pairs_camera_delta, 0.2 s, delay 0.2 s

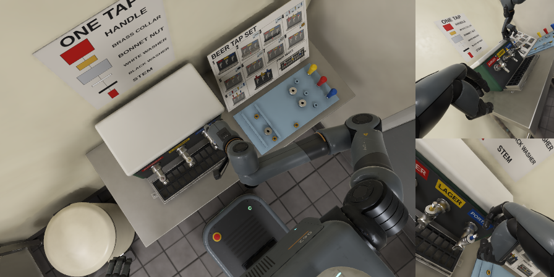R 34 -3 1106, 6 10 99, -58 -81 12, 10, tips 17 28 107, 26 64 108, 6 44 74, -13 40 66. L -261 414 1071, 6 -36 93, -6 93 36, 22, tips 17 -27 123, 25 -66 124, 6 -66 125, -14 -66 121. Base. Camera 2107, 0 -19 -98

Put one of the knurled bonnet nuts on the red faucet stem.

R: position x=+42 y=-18 z=-42 rotation rx=-3.8 ry=-2.9 rz=+0.6 grip=+1 thumb thumb_x=+0 thumb_y=+0 thumb_z=+0 index index_x=+0 index_y=-1 index_z=+0 middle middle_x=+0 middle_y=+0 middle_z=+1 ring ring_x=+0 ring_y=+0 ring_z=+1 | L: position x=+0 y=+0 z=+0 grip=+1 thumb thumb_x=+0 thumb_y=+1 thumb_z=+0 index index_x=+0 index_y=+0 index_z=+0 middle middle_x=+0 middle_y=+0 middle_z=+0 ring ring_x=+0 ring_y=+0 ring_z=+0 | base forward=+0 left=+0 turn_left=+0.0
